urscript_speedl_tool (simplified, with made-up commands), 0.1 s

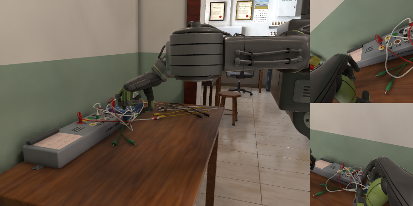R 43 129 990, -45 76 -47, -89 -39 23, 13, tips 17 27 107, 18 66 108, 6 43 74, -10 40 66, -21 39 60. L -64 212 774, -16 99 3, 99 16 5, 31, tips 17 -15 110, 16 -78 109, 6 -44 74, -10 -40 66, -21 -39 60. Base. Camera 333, 0 23 97, 100 -1 0

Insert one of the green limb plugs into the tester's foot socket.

right: speedl(in_tool([0.000, 0.000, 0.000, 0.00, 0.00, 0.00]), a=5)
right: rq_move(221)
right: set_thumb([0.000, 0.000, 0.000])
right: set_index([0.000, 0.000, 0.000])
right: set_middle([0.000, 0.000, 0.000])
right: set_ring([0.000, 0.000, 0.000])
right: set_little([0.000, 0.000, 0.000])
left: speedl(in_tool([0.073, 0.020, 0.042, -0.18, 0.03, -1.03]), a=5)
left: rq_move(206)
left: set_thumb([0.005, -0.032, 0.008])
left: set_index([0.006, 0.040, 0.009])
left: set_middle([0.000, 0.000, 0.000])
left: set_ring([0.000, 0.000, 0.000])
left: set_little([0.000, 0.000, 0.000])
set_base([0.000, 0.000, 0.00])
